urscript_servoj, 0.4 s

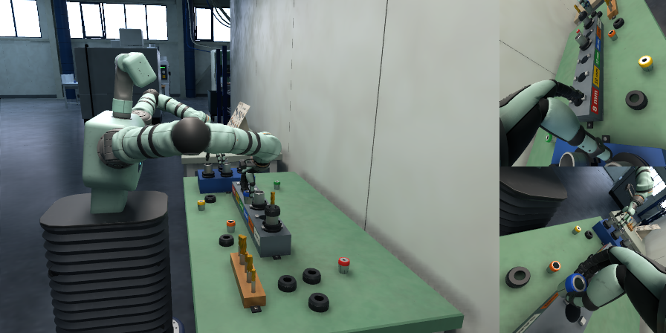R joints 98 76 -93 100 -61 73 84, 462 -206 179, -1 -1 -100, -23 97 0, 24, tips 13 19 104, 20 57 105, 6 56 105. L joints 92 108 -95 129 123 -41 -16, 399 292 168, 1 -1 -100, -59 81 -1, 81, tips 13 10 103, 20 -88 105, 5 -90 106. Torso joints 224. Camera 239 -1313 576, 19 95 -26, 98 -20 1
servoj([1.7108, 1.3311, -1.6223, 1.7425, -1.0685, 1.2741, 1.4700]) # right
rq_move(178) # right
set_thumb([0.013, 0.019, 0.104]) # right
set_index([0.020, 0.057, 0.105]) # right
set_middle([0.006, 0.056, 0.105]) # right
servoj([1.6045, 1.8788, -1.6531, 2.2455, 2.1542, -0.7078, -0.2763]) # left
rq_move(0) # left
set_thumb([0.013, 0.010, 0.103]) # left
set_index([0.020, -0.088, 0.105]) # left
set_middle([0.005, -0.090, 0.106]) # left
set_torso([0.224])

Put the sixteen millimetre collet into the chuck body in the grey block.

servoj([1.7844, 1.0195, -1.6128, 1.5236, -1.0461, 1.1778, 1.6814]) # right
rq_move(224) # right
set_thumb([0.015, 0.033, 0.101]) # right
set_index([0.018, 0.048, 0.103]) # right
set_middle([0.005, 0.050, 0.103]) # right
servoj([1.5233, 1.9902, -1.7281, 2.1369, 2.4628, -0.7581, -0.7704]) # left
set_thumb([0.013, 0.010, 0.104]) # left
set_index([0.020, -0.090, 0.105]) # left
set_middle([0.005, -0.091, 0.105]) # left
set_torso([0.225])
